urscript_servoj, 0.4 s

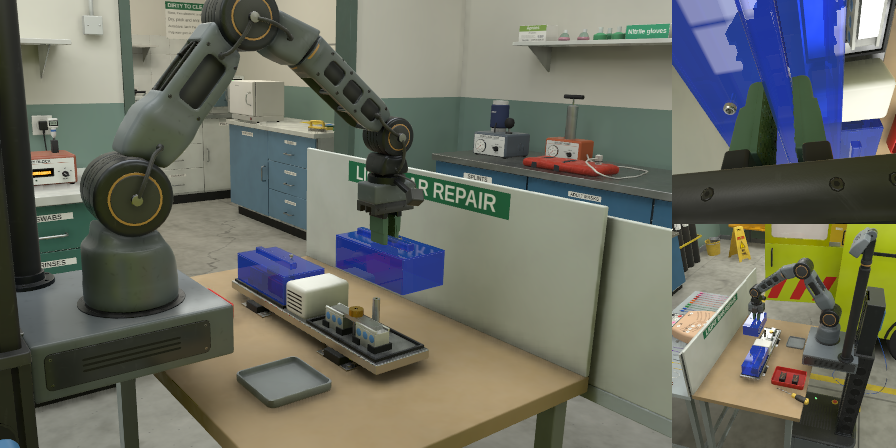R joints 5 29 100 1 50 84, 528 -37 205, 1 1 -100, -100 -1 -1, 15. Torso joints 581. Base. Camera -241 -951 513, 57 79 -23, 81 -58 2
servoj([0.0819, 0.5142, 1.7491, 0.0110, 0.8674, 1.4701])
rq_move(213)
set_torso([0.581])
set_base([0.000, 0.000, 0.0000])

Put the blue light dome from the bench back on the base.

servoj([0.1867, 0.3522, 2.0485, 0.0100, 0.7375, 1.3654])
rq_move(228)
set_base([0.000, 0.000, -0.0001])
